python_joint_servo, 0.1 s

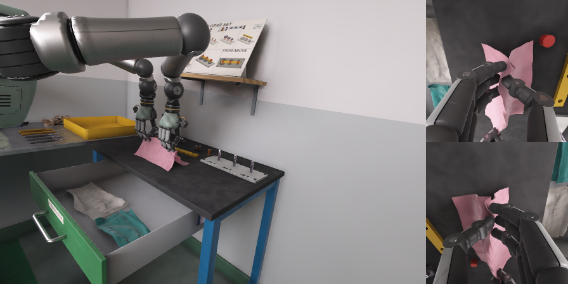R joints 111 41 -118 101 -73 13 -19, 539 -247 882, -1 1 -100, -98 21 1, 0, tips 0 -13 143, 23 -2 144, 0 4 148, -23 -4 144. L joints 107 -10 -119 64 -69 28 -28, 577 -77 882, 0 1 -100, 97 -23 0, 0, tips 0 16 143, 23 5 144, 0 -1 147, -23 4 144. Torso joints 665. Base. Camera -159 -790 1153, 87 43 -25, 47 -88 11
right.servo_j([1.935, 0.711, -2.064, 1.763, -1.270, 0.227, -0.337])
right.gripper.move(0.000)
right.move_thumb(0.000, -0.013, 0.143)
right.move_index(0.023, -0.002, 0.144)
right.move_middle(0.000, 0.004, 0.148)
right.move_ring(-0.023, -0.004, 0.144)
left.servo_j([1.864, -0.181, -2.069, 1.117, -1.196, 0.491, -0.483])
left.gripper.move(0.000)
left.move_thumb(0.000, 0.016, 0.143)
left.move_index(0.023, 0.005, 0.144)
left.move_middle(0.000, -0.001, 0.147)
left.move_ring(-0.023, 0.004, 0.144)
torso.move(0.665)
base.move(0.000, 0.000, 0.000)

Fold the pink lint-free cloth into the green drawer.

right.servo_j([1.986, 0.711, -2.076, 1.785, -1.279, 0.259, -0.325])
right.move_thumb(0.000, -0.006, 0.140)
right.move_index(0.023, -0.001, 0.144)
right.move_middle(0.000, -0.005, 0.144)
right.move_ring(-0.023, -0.005, 0.144)
left.servo_j([1.896, -0.170, -2.047, 1.140, -1.220, 0.506, -0.472])
left.gripper.move(0.001)
left.move_thumb(0.000, 0.012, 0.141)
left.move_index(0.023, 0.004, 0.144)
left.move_middle(0.000, 0.005, 0.144)
left.move_ring(-0.023, 0.005, 0.144)
